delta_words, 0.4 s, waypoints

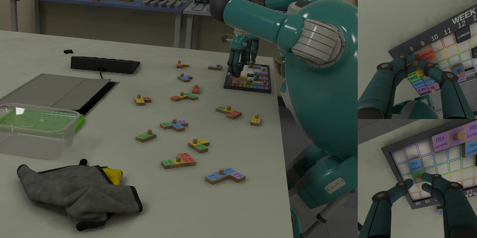R 358 491 2076, 1 100 0, -40 1 -92, 15, tips 0 -17 146, 12 16 147, -12 16 147. L 259 483 1805, -1 100 0, 62 1 78, 2, tips 0 10 146, 12 -10 147, -12 -8 146. Base. Camera 539, 2 36 93, 100 -7 0

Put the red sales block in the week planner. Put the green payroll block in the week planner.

R right 6 up 21 away 37 tipaway 0 open 2t500499500 L up 1 tipaway 0 close 2t500498500i500502499m500502499
